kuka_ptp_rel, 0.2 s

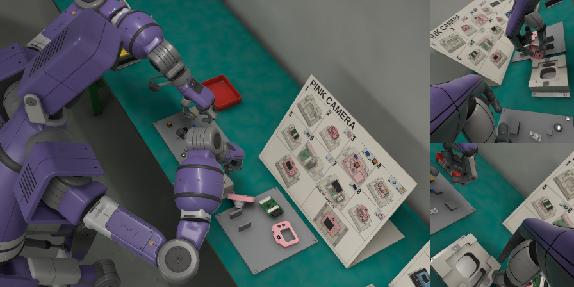R joints 93 59 -45 123 65 -90 37, 494 -208 84, -11 -5 -99, 96 27 -12, 6, tips 15 31 124, 16 61 125, 6 43 74, -10 40 66. L joints 136 34 -97 111 78 -54 35, 516 -15 94, 0 0 -100, -67 74 0, 9, tips 18 -30 106, 18 -64 108, 6 -43 74, -10 -40 66. Torso joints 292. Base. Camera -6 -1117 1437, 30 57 -76, 89 -46 0

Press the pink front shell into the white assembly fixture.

R: PTP_REL {A1 1.69, A2 -1.06, A3 -0.13, A4 -5.15, A5 4.37, A6 -1.00, A7 -8.47}
R: GRIP(4.7)
R: SET_thumb({thumb_x 0.0, thumb_y 1.6, thumb_z -0.7})
R: SET_index({index_x 0.1, index_y -1.9, index_z -0.6})
R: SET_ring({ring_x 0.0, ring_y 1.0, ring_z 0.2})
